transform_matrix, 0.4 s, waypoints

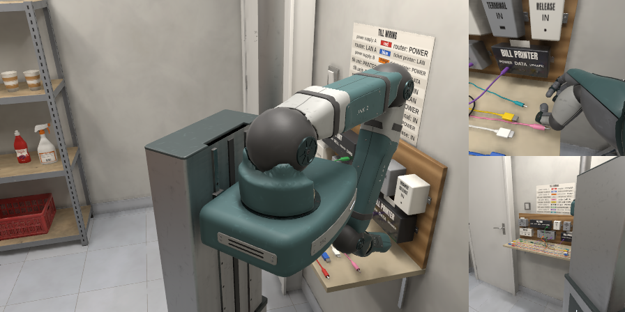R 119 416 954, -37 50 -78, 79 61 2, 9, tips 18 30 106, 18 64 108, 6 43 75. Base. Camera 341 -522 1664, -53 74 -41, 82 57 -3
matrix: -0.486 0.790 -0.374 0.119 0.610 0.613 0.502 0.416 0.626 0.016 -0.780 0.954; gripper: 0.009; thumb: 0.018 0.030 0.106; index: 0.018 0.064 0.108; middle: 0.006 0.043 0.075
base: 0.000 0.000 0.000

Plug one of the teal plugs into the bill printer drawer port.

matrix: -0.699 0.631 -0.335 0.101 0.568 0.775 0.276 0.465 0.435 0.003 -0.901 0.911; index: 0.018 0.064 0.107; middle: 0.006 0.044 0.074
